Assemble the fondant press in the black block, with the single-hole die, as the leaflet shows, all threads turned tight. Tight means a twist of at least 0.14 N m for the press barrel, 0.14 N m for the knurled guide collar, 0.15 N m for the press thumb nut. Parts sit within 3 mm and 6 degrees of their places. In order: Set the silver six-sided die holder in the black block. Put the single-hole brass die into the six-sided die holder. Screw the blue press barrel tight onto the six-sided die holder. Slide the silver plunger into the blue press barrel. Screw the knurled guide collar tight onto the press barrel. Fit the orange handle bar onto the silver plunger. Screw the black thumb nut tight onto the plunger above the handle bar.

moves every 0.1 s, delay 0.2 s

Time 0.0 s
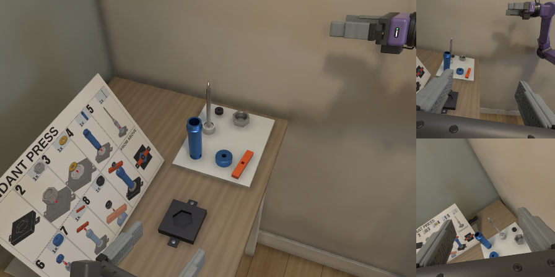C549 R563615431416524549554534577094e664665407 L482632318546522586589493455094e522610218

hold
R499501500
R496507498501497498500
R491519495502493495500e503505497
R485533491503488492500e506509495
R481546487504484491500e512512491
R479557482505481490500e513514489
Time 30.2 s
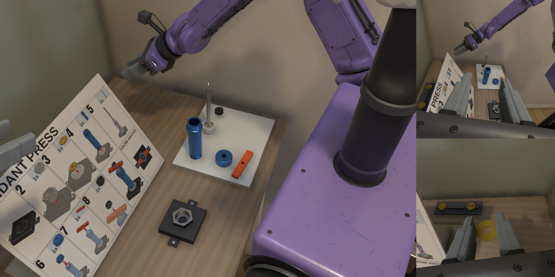C549 R446663453422561514518500598031e538569412 L431608347548531582586500449042e467583246

B437500505
B443500506
B452500507
B463500505
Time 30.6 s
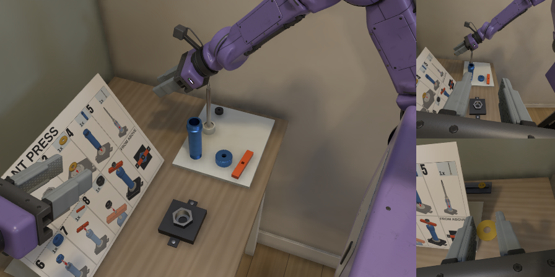C549 R468663437422561513516500599031e560569398 L454607330546531583587500451042e492583230

B476500503
hold
hold
hold
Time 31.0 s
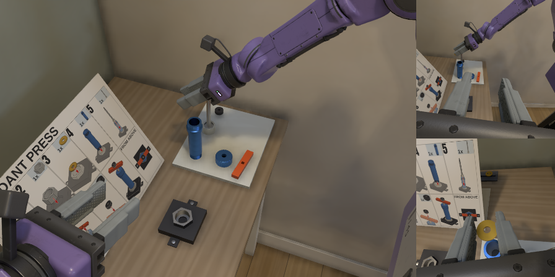C549 R481662427422561512515500599031e573569389 L469607320545531584588501453042e507583221

hold
hold
hold
hold
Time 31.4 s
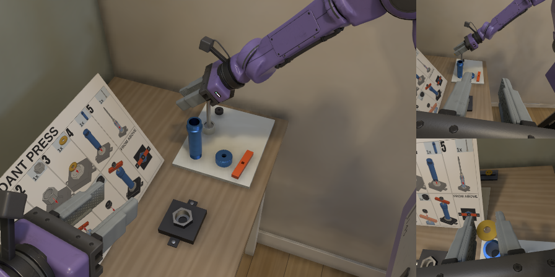C549 R479664428422562511515500599031e573569390 L467608321545531584588500453042e507583221

hold
hold
R499502496499497495500
R498501493499494492500e513502523
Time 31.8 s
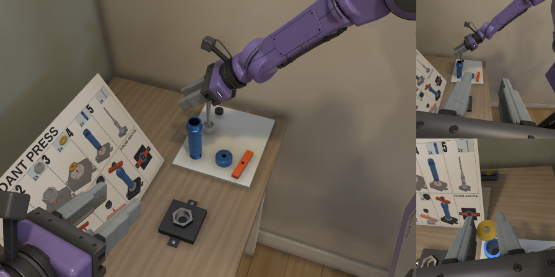C549 R480663427422561512515500599031e573569389 L468607321545531584588500453042e508583221

R497501492499492489500e506502514
R495503491499490486500e481503476
R494506485500489482500e463507449
R493508479501492482500e463509446
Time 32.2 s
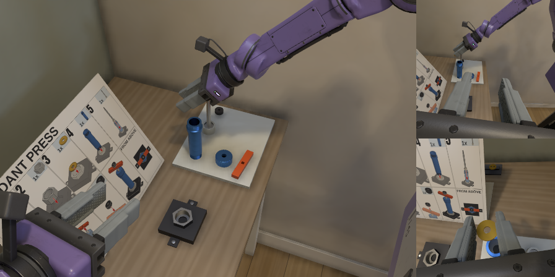C549 R480663425426567507509500600031e576570395 L468607321545531584588500453042e507583221

R492508475502496488500e476508460
R493509475503501499500
R495510476503504507500
R499511478502505509500
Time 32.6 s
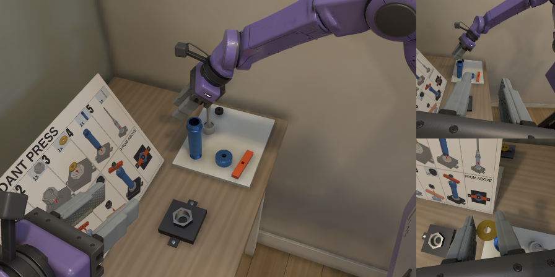C549 R477666419440580501499498600031e565572379 L468608320545531584588500453042e508583221

R501512479500503507500
R503515477e530512575
R504514476499500502500e535528589
R506514472498499502500
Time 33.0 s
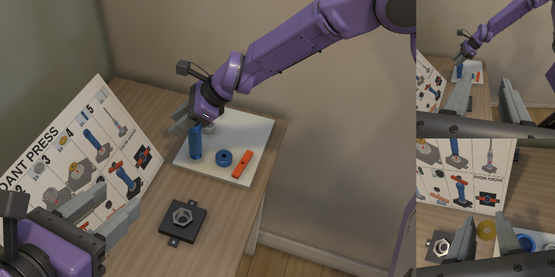C549 R476670411434575505504496600031e569571386 L468607321545531584588500453042e508583221

R508517469498499502500
R509521463498499503500
R509523460499501505500
R509524461500505508500
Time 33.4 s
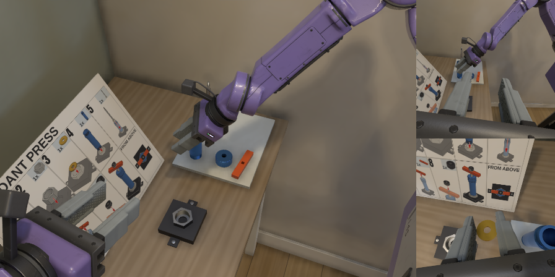C549 R478676401433574504503498600031e578581412 L468607321545531584588500453042e508583221

R511525462500509510500
R515525462501513512500
R519525460501515512500
R522527461501515510500
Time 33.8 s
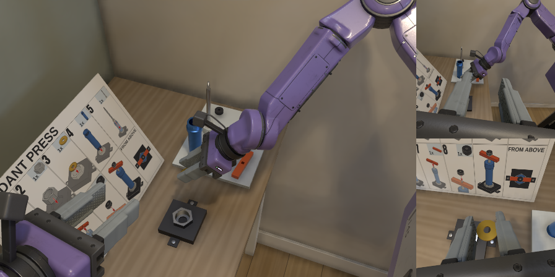C549 R481684387427568507508499600031e577596422 L468607321545531584588500453042e508583221

R518528468501513508500
R508530482501510506500
R499527495501506504500
R496517501501503502500
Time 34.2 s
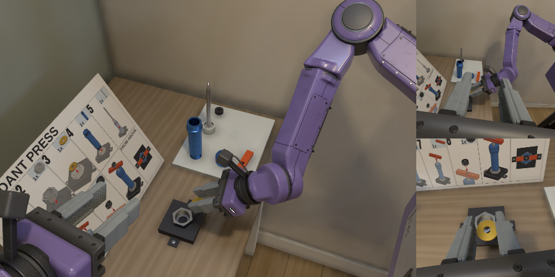C549 R488694374422559521526500597031e566610419 L468607321545531584588500453042e508583221

R498507502
hold
hold
hold
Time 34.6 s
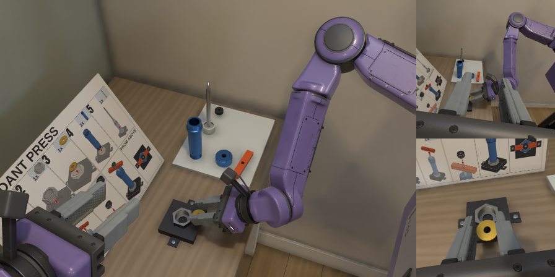C549 R488701373421556526531500595031e561617416 L468607321545531584588500453042e508583221

R490504504
R480507507
R473511509
R474511508
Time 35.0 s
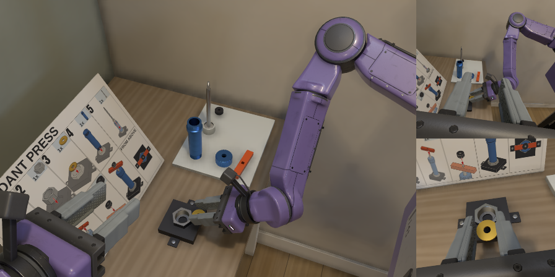C549 R487701373421556526531500595031e561617416 L468607321545531584588500453042e508583221

R483511505
R492509502
R499506501
R501503500500500500511
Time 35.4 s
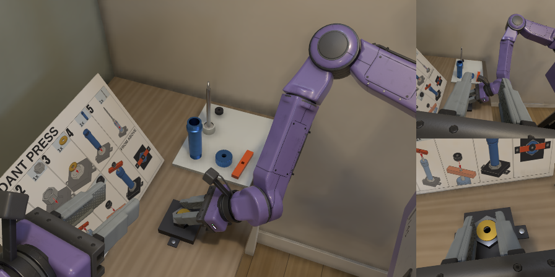C549 R478705376421556526531500595031e558619413 L468607321545531584588500453042e508583221

hold
R500501500
hold
hold
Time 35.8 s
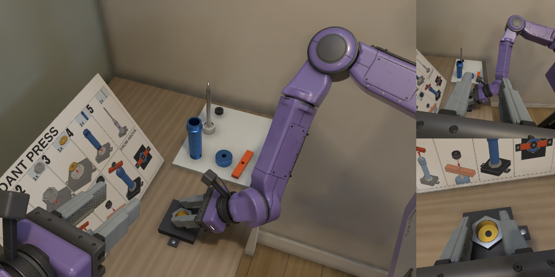C549 R478706376421556526531500595042e558620413 L468607321545531584588500453042e508583221

hold
R508489499499501498518
R516476501498503495500e511479508
R520462512496508489500e520463513
R521457527493513483500e528456515
R517458541490517477500e531453513
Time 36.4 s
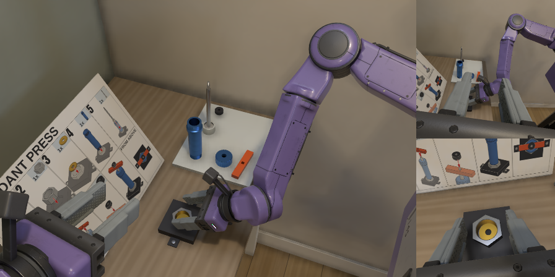C549 R480703376423558526532500595060e559617414 L468608321545531584588500453042e508583221

R513463549486520474500e531461511
R508469552483521473500e526474509
R505472553481522474500e519488508
R503475553479522475500e511499507
